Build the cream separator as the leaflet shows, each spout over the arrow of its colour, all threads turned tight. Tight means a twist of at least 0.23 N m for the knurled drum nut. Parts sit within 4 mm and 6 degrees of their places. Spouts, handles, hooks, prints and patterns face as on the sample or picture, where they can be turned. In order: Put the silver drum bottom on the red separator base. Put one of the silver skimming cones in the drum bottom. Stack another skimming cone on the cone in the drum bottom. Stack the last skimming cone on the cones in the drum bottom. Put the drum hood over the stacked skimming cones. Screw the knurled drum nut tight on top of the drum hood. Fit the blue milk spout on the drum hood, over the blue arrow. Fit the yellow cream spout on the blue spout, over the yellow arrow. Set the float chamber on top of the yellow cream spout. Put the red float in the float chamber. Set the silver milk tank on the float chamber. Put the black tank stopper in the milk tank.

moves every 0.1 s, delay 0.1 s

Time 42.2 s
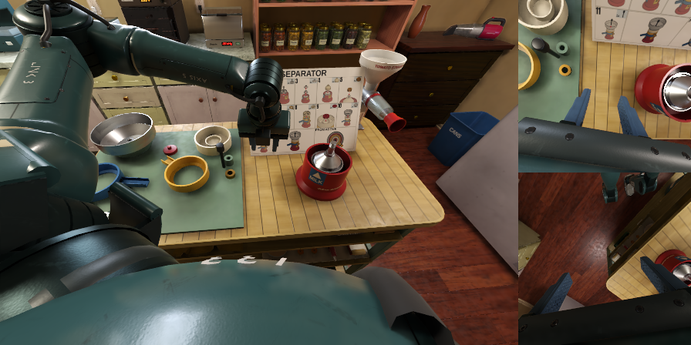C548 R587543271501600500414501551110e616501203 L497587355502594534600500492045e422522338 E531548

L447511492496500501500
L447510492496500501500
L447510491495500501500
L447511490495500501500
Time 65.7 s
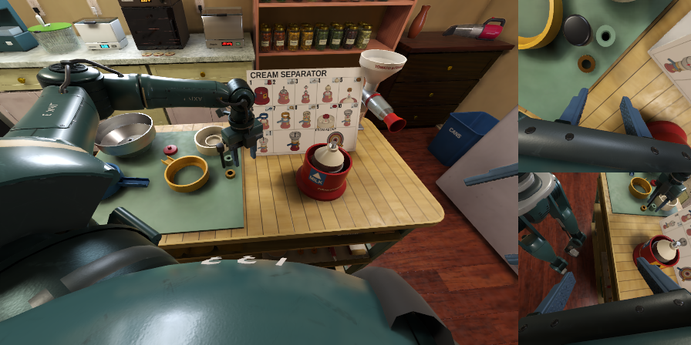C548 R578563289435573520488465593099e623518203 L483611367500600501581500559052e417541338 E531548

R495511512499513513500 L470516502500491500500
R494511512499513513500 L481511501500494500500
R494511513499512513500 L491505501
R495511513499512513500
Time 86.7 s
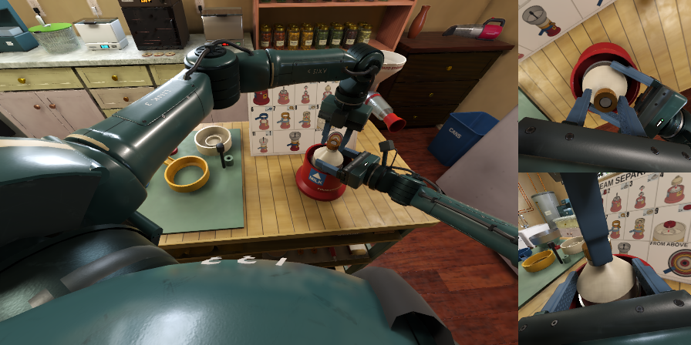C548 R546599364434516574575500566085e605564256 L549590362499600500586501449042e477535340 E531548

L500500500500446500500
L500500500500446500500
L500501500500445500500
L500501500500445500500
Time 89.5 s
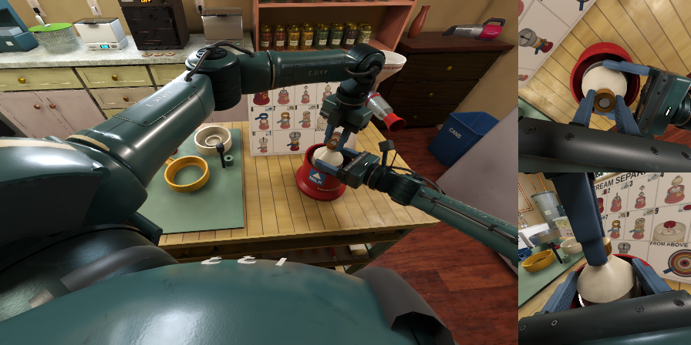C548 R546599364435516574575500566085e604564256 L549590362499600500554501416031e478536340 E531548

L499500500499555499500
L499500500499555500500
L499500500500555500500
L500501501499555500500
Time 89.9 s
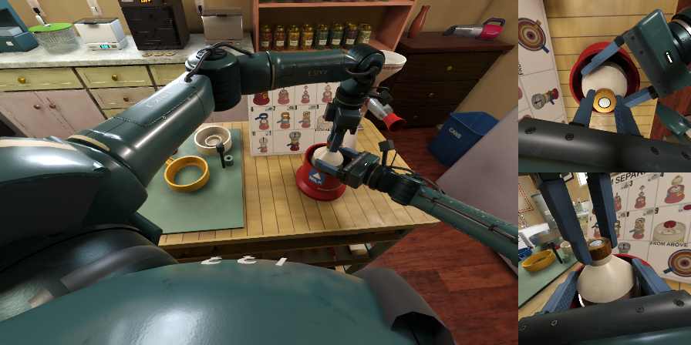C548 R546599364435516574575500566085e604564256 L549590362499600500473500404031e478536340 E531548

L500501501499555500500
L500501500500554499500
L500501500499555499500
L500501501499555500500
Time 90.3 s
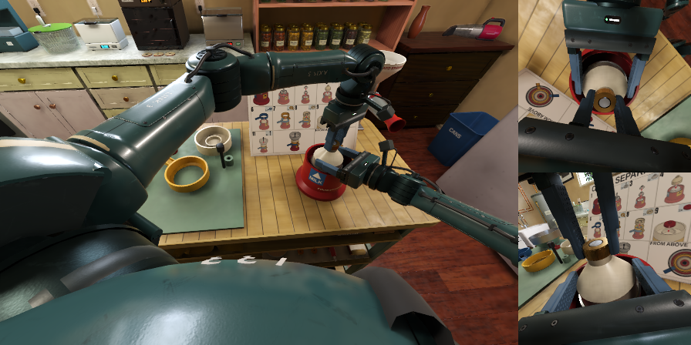C548 R546599364435516574575500566085e604564256 L549590362499600501411500455031e478537340 E531548

R500502500500500500500 L500501501499555500500
L500501501500555500500
L500501500500555500500
L500501501499555500500
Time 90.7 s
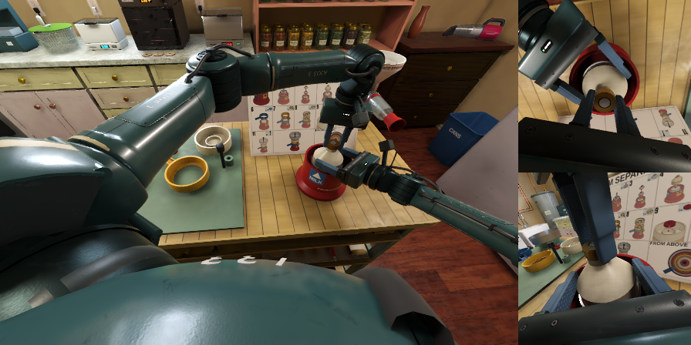C548 R546599364435516574575500566085e605564256 L549590362499600501407499537031e478537340 E531548

L500501501499552500500
L500501500500532500500
L500500500500511500500
hold
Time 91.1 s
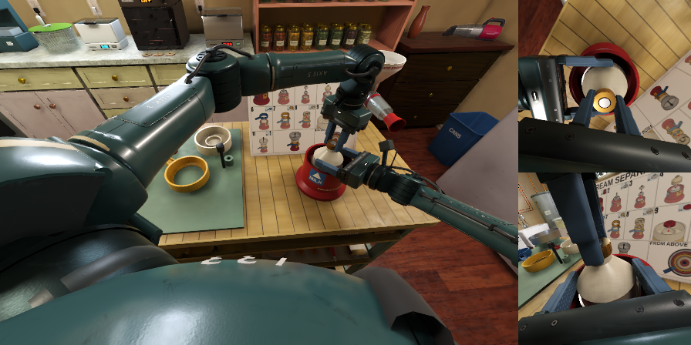C548 R546599364435516574575500566085e605564256 L549590362499600501451499587031e478537340 E531548

hold
L500500500499500500510
hold
hold
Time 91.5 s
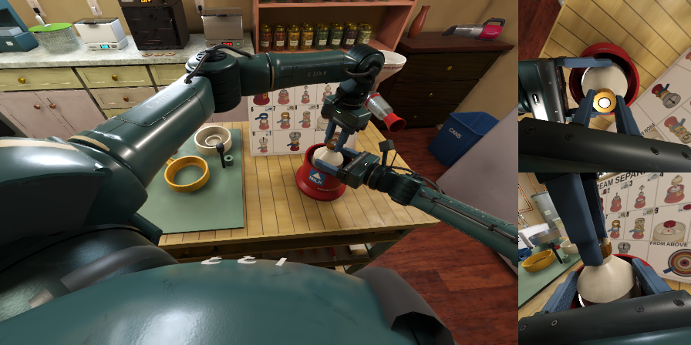C548 R546599364435516574575500566085e605564256 L549590362499600500453499588036e478537340 E531548

L500501500500500500500
L500501501500488500500
L500500501500467500500
L500500500500454500500
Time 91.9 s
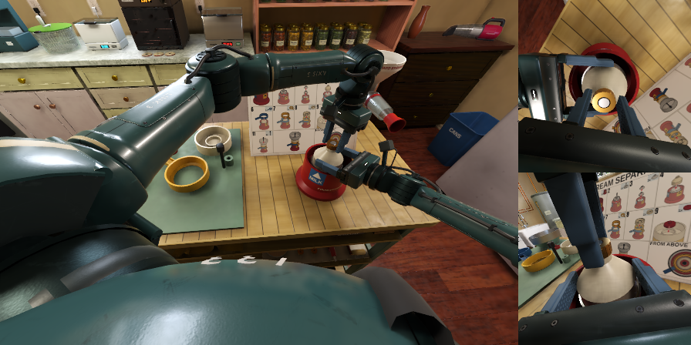C548 R546599364435516574575500566085e605564256 L549591362499600500441500581041e478537340 E531548

L500500500500449500500
L500500500500448501500
L500500500500448501500
L501501500500448500500
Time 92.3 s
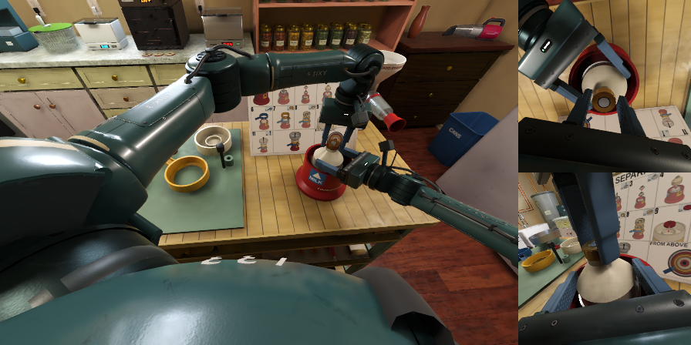C548 R546599364435516574575500566085e605564256 L549590362499600500401499517041e478537340 E531548

L500501501500449500500e500497500
L500500501500448500500
L500500500501448500500
L500500500500449501500
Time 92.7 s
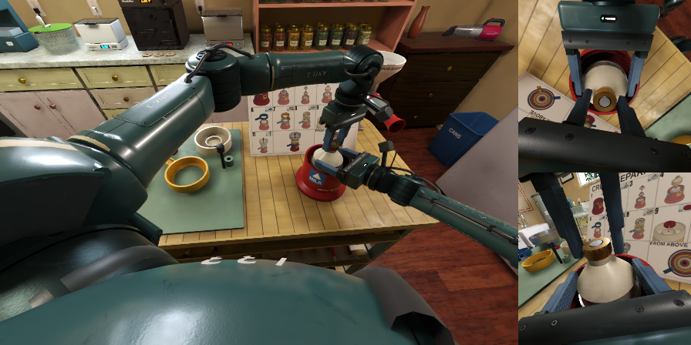C548 R546599364435516574575500566085e604564256 L549591362499600500418500442041e478537340 E531548

L500500501500448500500
L501500500500448500500
L500500500500449500500
L500500500500448500500
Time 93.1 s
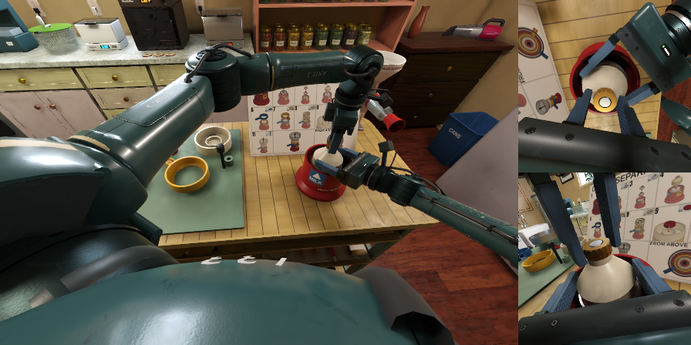C548 R546599364435516574575500566085e604564256 L549591362499600500483500401041e478537340 E531548

L500500500500448501500
L500500500500448501500
L500501500500448500500
L500501501500449500500
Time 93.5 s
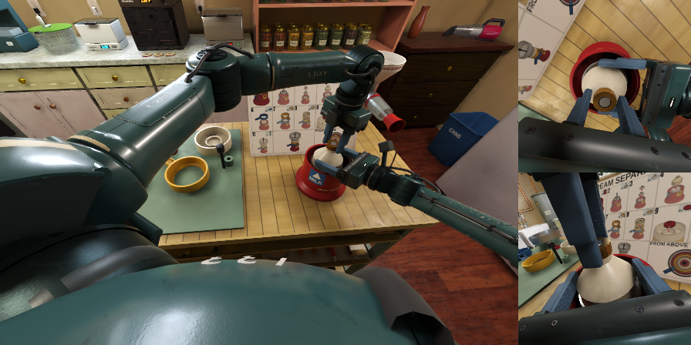C548 R546599364435516574575500566085e604564256 L549591362499600500558501418041e478537340 E531548

L500500501500448500500
L501500500500461501500
L500500500500481501500
L500500500500495500500
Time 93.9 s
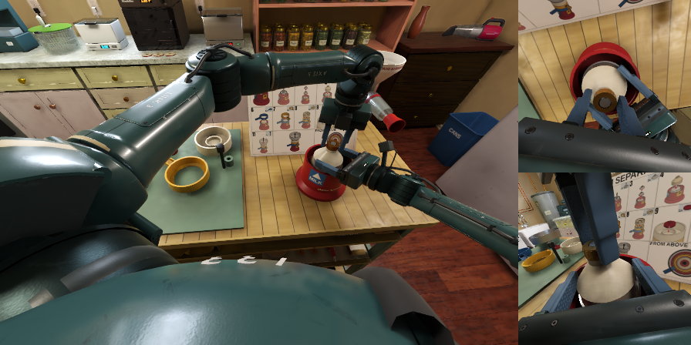C548 R546599364435516574575500566085e604564256 L549591362499600500595501469041e478537340 E531548

hold
hold
L500501500500500500460
hold
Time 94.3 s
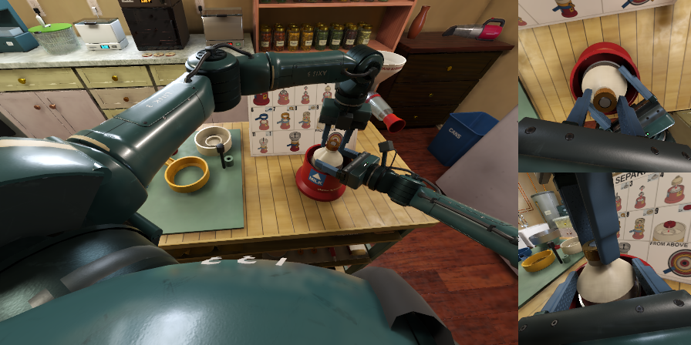C548 R546599364435516574575500566085e604564256 L549591362499600500596501471041e478536340 E531548

hold
hold
L500500501500504500500
L500500501500522500500
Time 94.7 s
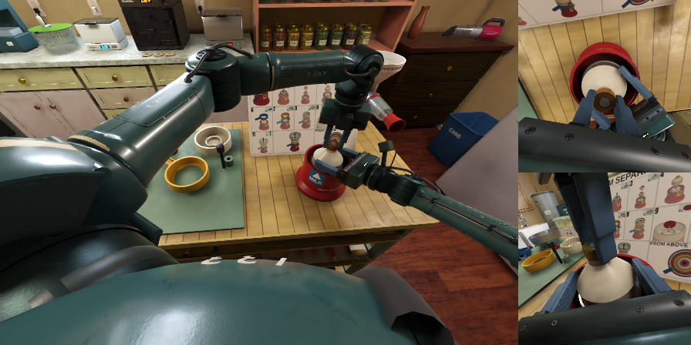C548 R546599364435516574575500566085e604564256 L549591362499600500596501470031e478537340 E531548

L500500500500541500500
L500500500500549500500
L500501500500552500500
L500501501500551500500
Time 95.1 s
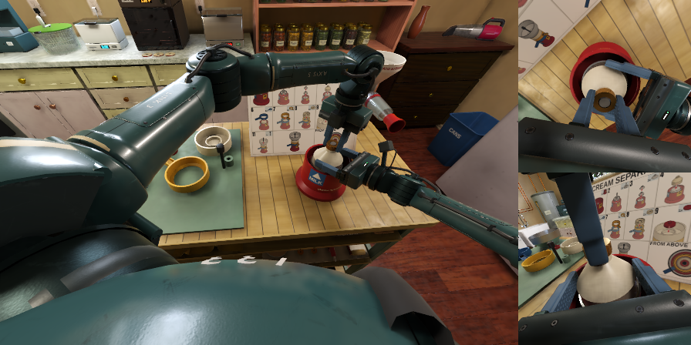C548 R546599364435516574575500566085e604564256 L549591362499600500562501421031e478537340 E531548

L500501501500551499500
L500501500500551499500
L500501500499551500500
L500501500499552500500
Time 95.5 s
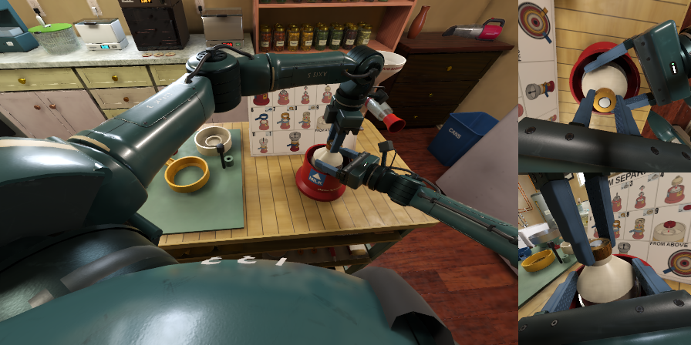C548 R546599364435516574575500566085e604564256 L549591362499600501489501401031e478537340 E531548

L500501500499552499500
L500501500499552499500
L500501500499552500500
L500501500499551500500
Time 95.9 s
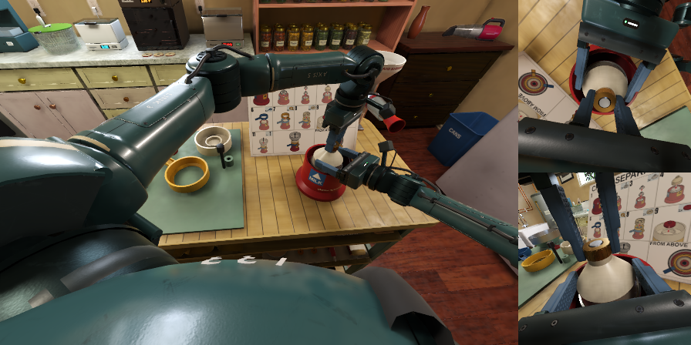C548 R546599364435516574575500566085e604564256 L549591362499600501422500438031e478537340 E531548

L500501500499548500500
L500501500499531500500
hold
L500501500500503500500
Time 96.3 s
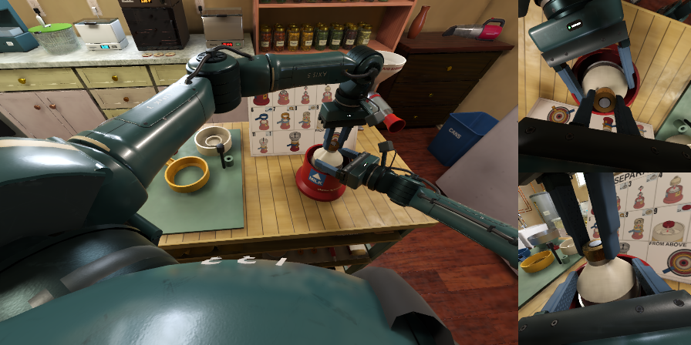C548 R546599364435516575576500565085e604565256 L549591362499600500401499487031e478537340 E531548

hold
hold
L500501500499511500500
L500501500500519500500
L500501500500515500500
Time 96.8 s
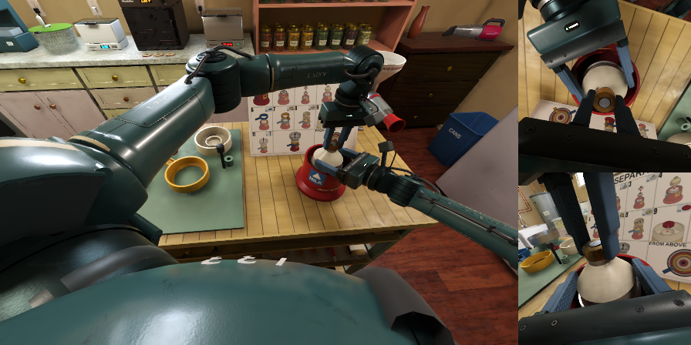C548 R546599364435516575576500565085e604565256 L549591362499600500400499493031e478537340 E531548

hold
hold
R500502499500498500514 L500501500500502500515
hold
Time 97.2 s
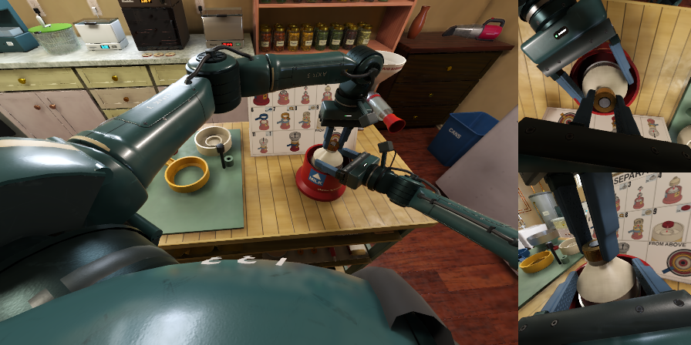C548 R546599364436516575576500565085e604565255 L549591362499600500400499505031e478537340 E531548

hold
hold
R499499500 L500498501
R501492499 L500489501
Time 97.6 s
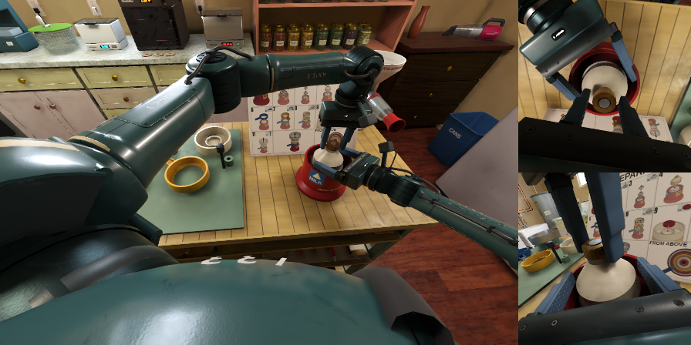C548 R546600364435516574575500566099e604565255 L549591362499600500400499506046e477537340 E531548

R504484496500500500500 L498478500
R512480486 L487471498500497500500
R521481476 L474470497500494500476
R528483468 L460484495499491500500
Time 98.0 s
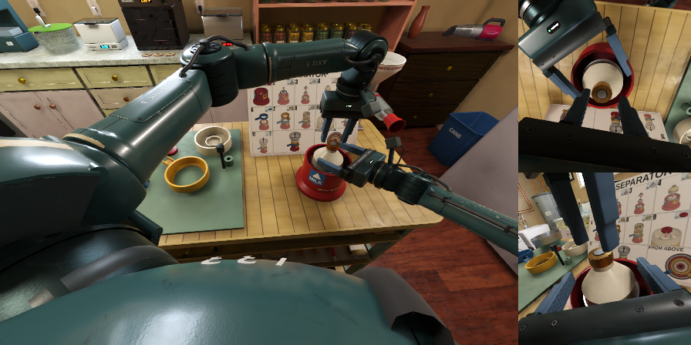C548 R549594361435516574575500566099e608561252 L546583362499600500400499505046e475533341 E531548

R530486463 L451500493499488500500e449498510
R527488459 L447509493499487501500e445501506
R521488455 L446510493500487501500
R515489451 L445511493500486500500
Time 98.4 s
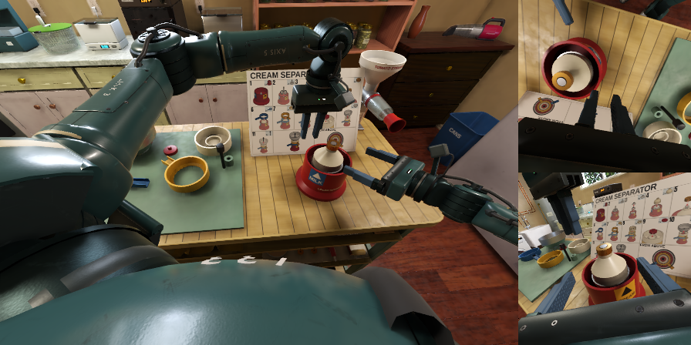C548 R561587345435516574575500566099e619554236 L527580359500600500401500488022e454531345 E531548

R508490450e512487454 L446512493499487500500
R503492453 L446512493499487501500
R502492458 L446511493499487501500
R501495468 L446511493499487500500
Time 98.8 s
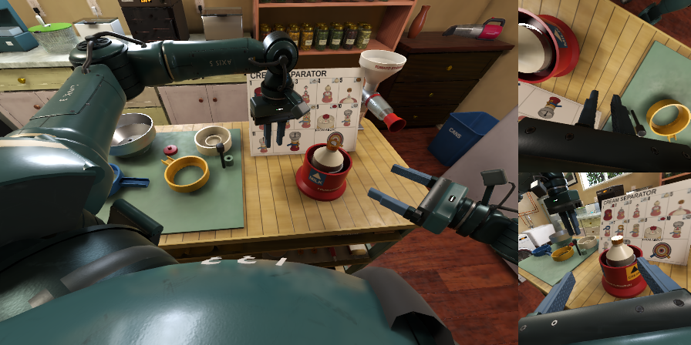C548 R566583324435516574575500566099e625549215 L503585356500600500405500468022e429534342 E531548

R501497479 L446511493500487500500
R500499491 L447511494500487501500
L447511494500487501500
R500500500 L447510493500487500500
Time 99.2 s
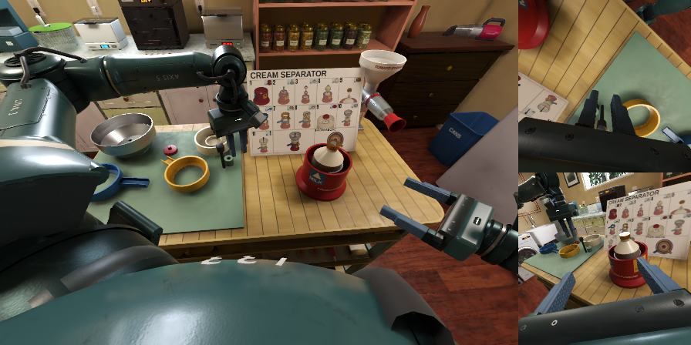C548 R566582314435516574575500566099e625547205 L479590353500600500413500450022e407537332 E531548

L447510493500487500500
L447510494499488501500
L447510494499488501500
L447511494500487500500
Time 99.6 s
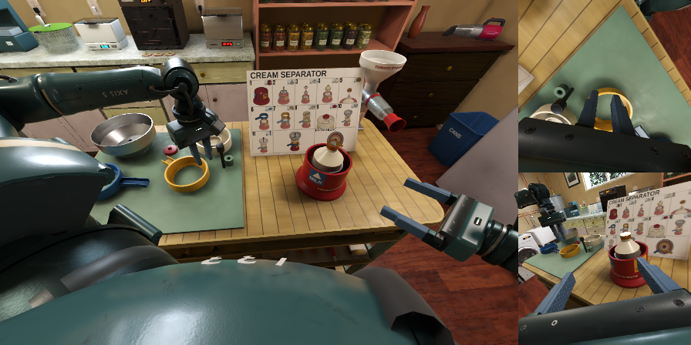C548 R566582313435516574575500566099e625547205 L455594350500600500425500434022e389538316 E531548

L447511494501487500500e475500456
L446510493500487501500e478501456
L448510494500487500500e483500458
L447510494500487500500e486499460
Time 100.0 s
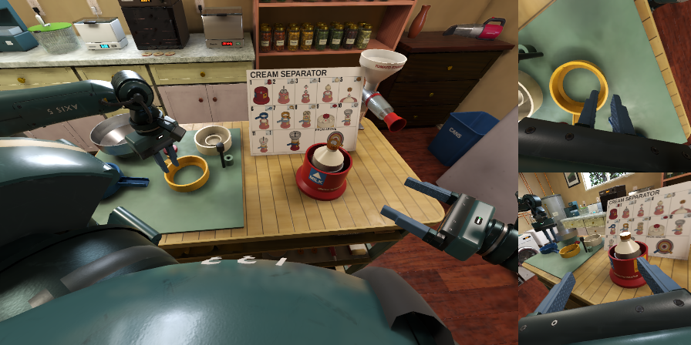C548 R566581314435516574575500566099e625547205 L432599347500600500439500421022e378537296 E531548

L446511494500487501500e490499463
L446511494500487501500e493499466
L447511494500488500500e495500470
L447510493500488500500
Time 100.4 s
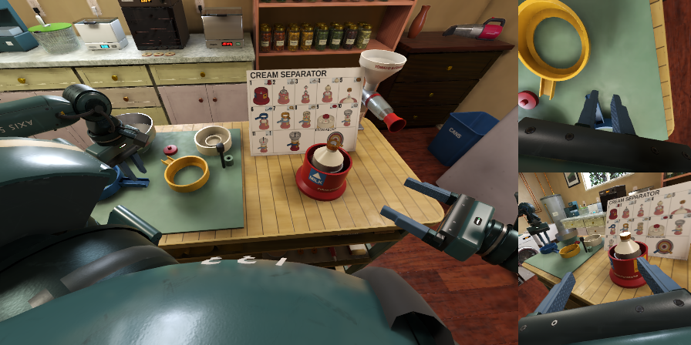C548 R566581313435516574575500566099e625547205 L408604344500600500456500410022e373537279 E531548

L446510493500487501500
L446510494500487501500
L449510495501488501500e499503487
L454509494501489501500e499505490
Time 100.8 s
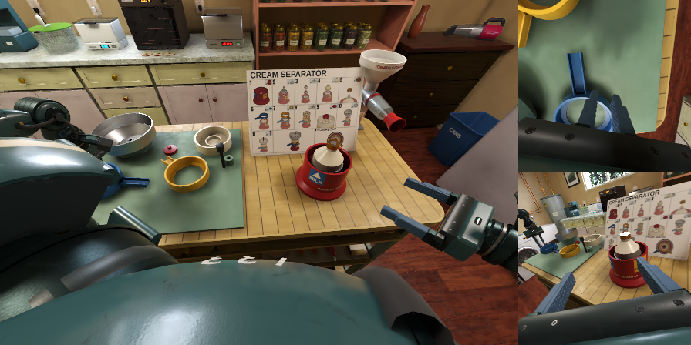C548 R566581314435516574575500566099e625547205 L384608342500600500475500403022e372536270 E531548

L460508495500490501500e499502495
L469506496500492500500e500501499
L476504497500494500500e500501499
L486502498e500501501
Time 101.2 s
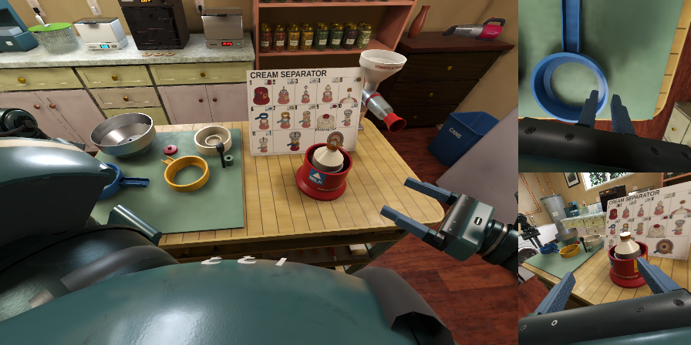C548 R566581314435516574575500566099e625547205 L367612339500600500489500401022e372538267 E531548

L496501500500499501500e501500500
Le500501500
hold
L500501500
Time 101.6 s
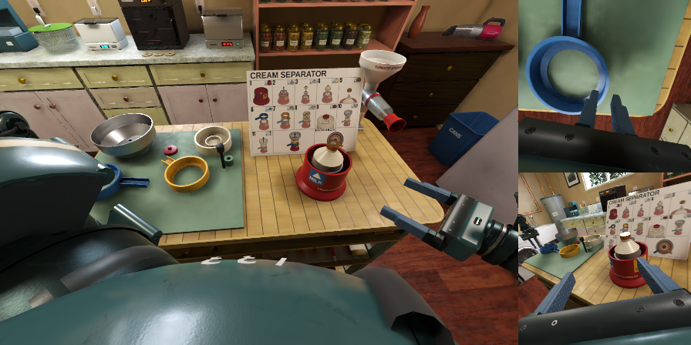C548 R566582314435516574575500566099e625547205 L363613339500600500492500400022e372538267 E531548

L501509499
L502518498
L502522499
L501522500
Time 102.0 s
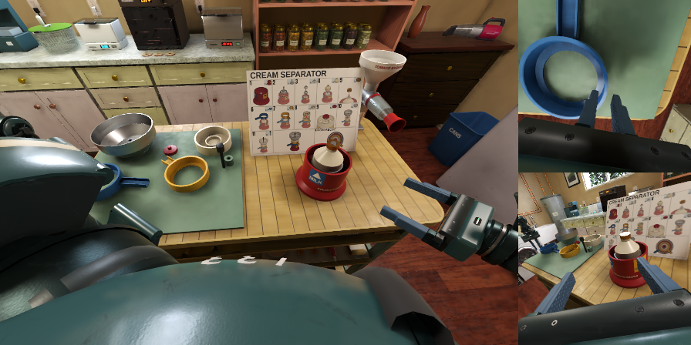C548 R566582314435516574575500566099e625547205 L364617338500600500492500400022e372539267 E531548

L501516500
L500510499
L500505500
L500502500
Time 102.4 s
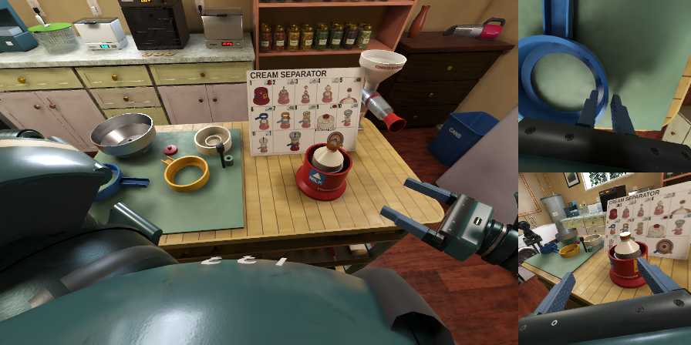C548 R566582313435516574575500566099e625547205 L364624338500600500492500400022e372540270 E531548

hold
L500500500500500500478
Le500504499
hold
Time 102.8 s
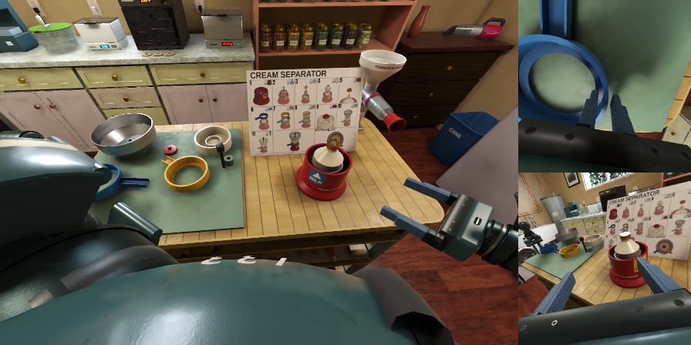C548 R566582314435516574575500566099e625547205 L364625338500600500492500400017e372540270 E531548

hold
L500499500
hold
hold
hold
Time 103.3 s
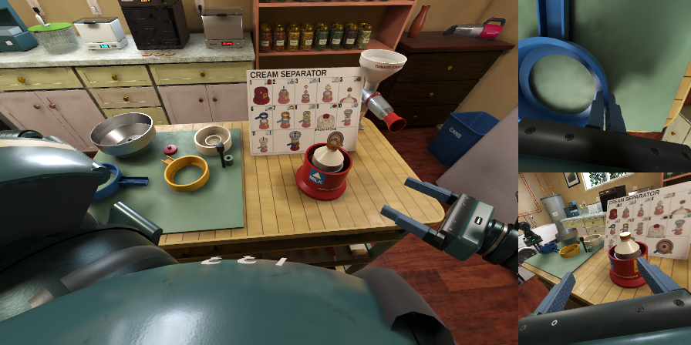C548 R566581314435516574575500566099e625547205 L364624338500600500492500400005e372540269 E531548

L500489500
L502478501500501500500
R500500500 L509467502500504500500
L518460503500507499500e499493492
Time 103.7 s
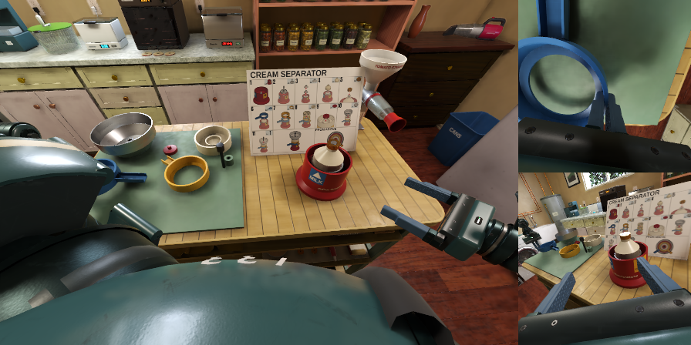C548 R566581314435516574575500566099e625547205 L365618339499600500491500400005e372539268 E531548

L530461506500511499500e499496496
L540469508500514500500
L547479509500517500500
L550486510500518499500
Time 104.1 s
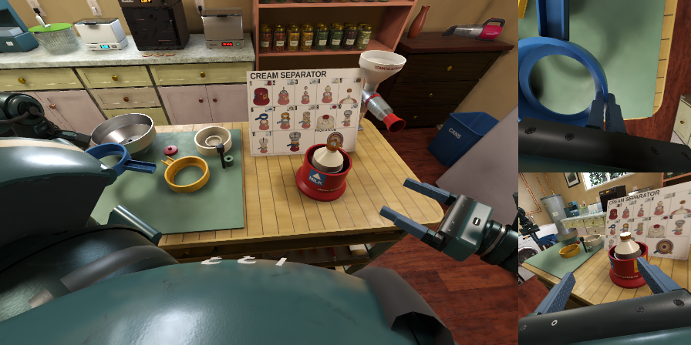C548 R566582314435516574575500566099e625548205 L379603341499600500473500404005e372537267 E531548

L551490510500518499500e501502520
L551491510500519499500e502503524
L550491510500519500500e503502527
L551492510500519500500e505501532
